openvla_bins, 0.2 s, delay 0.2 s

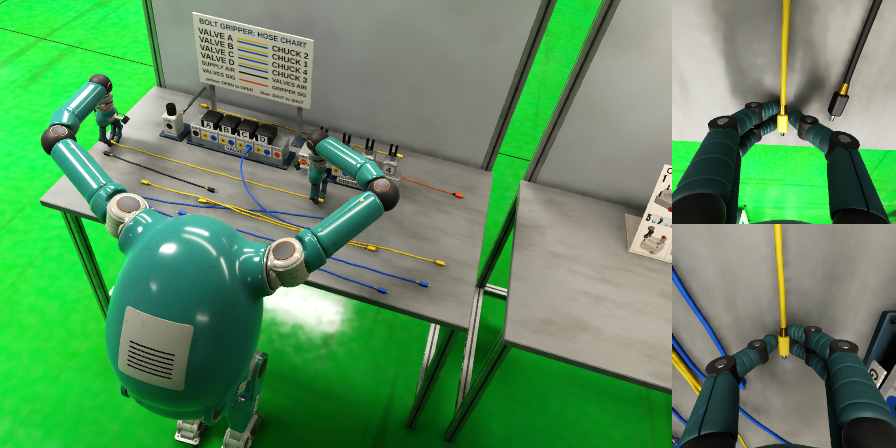R -61 -89 1834, -3 70 71, 30 -67 68, 10, tips 0 -15 146, 12 11 147, -12 13 147. L -802 -298 1946, -14 66 74, -30 68 -67, 10, tips 0 13 146, 12 -12 147, -12 -15 147. Base. Camera 1293, 8 -68 -73

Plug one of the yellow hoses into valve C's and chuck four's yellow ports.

128 128 128 128 128 128 0 128 140 123 128 119 124 128 119 125 128 128 128 128 128 128 0 128 121 124 128 134 124 128 134 125 128 128 128
